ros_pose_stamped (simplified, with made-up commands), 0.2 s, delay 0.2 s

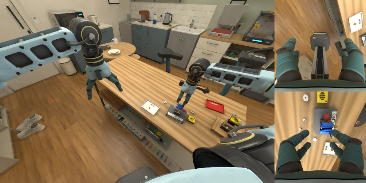R 382 -429 158, 2 -2 -100, -60 80 -3, 52, tips 18 -34 131, 19 34 131, -19 33 131, -19 -34 131. L 457 -2 312, 0 0 -100, 0 -100 0, 112, tips 19 66 131, 19 -66 131, -19 -66 131, -19 66 131. Base. Camera 128 -31 606, 66 -25 -71, -35 -94 0
right_pose: {position: {x: 0.3824, y: -0.4289, z: 0.1578}, orientation: {x: -0.316, y: 0.949, z: -0.012, w: 0.005}}
right_gripper: {position: 0.0516}
right_thumb: {thumb_x: 0.0182, thumb_y: -0.0337, thumb_z: 0.1309}
right_index: {index_x: 0.0186, index_y: 0.0341, index_z: 0.1311}
right_middle: {middle_x: -0.0186, middle_y: 0.0334, middle_z: 0.1307}
right_ring: {ring_x: -0.0186, ring_y: -0.0337, ring_z: 0.1310}
left_pose: {position: {x: 0.4567, y: -0.0015, z: 0.3122}, orientation: {x: -1.000, y: 0.000, z: 0.001, w: 0.001}}
left_gripper: {position: 0.1117}
left_thumb: {thumb_x: 0.0186, thumb_y: 0.0661, thumb_z: 0.1310}
left_index: {index_x: 0.0186, index_y: -0.0661, index_z: 0.1310}
left_middle: {middle_x: -0.0186, middle_y: -0.0661, middle_z: 0.1310}
left_ring: {ring_x: -0.0186, ring_y: 0.0661, ring_z: 0.1310}
base: {forward: 0.0000, left: 0.0000, turn_left: 0.000}

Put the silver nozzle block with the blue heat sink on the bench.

right_pose: {position: {x: 0.3649, y: -0.4184, z: 0.1592}, orientation: {x: -0.306, y: 0.952, z: -0.002, w: 0.003}}
right_gripper: {position: 0.0520}
right_thumb: {thumb_x: 0.0182, thumb_y: -0.0339, thumb_z: 0.1310}
right_index: {index_x: 0.0186, index_y: 0.0344, index_z: 0.1312}
right_middle: {middle_x: -0.0186, middle_y: 0.0337, middle_z: 0.1307}
right_ring: {ring_x: -0.0186, ring_y: -0.0337, ring_z: 0.1309}
left_pose: {position: {x: 0.4574, y: -0.0019, z: 0.3120}, orientation: {x: -1.000, y: 0.000, z: 0.000, w: 0.001}}
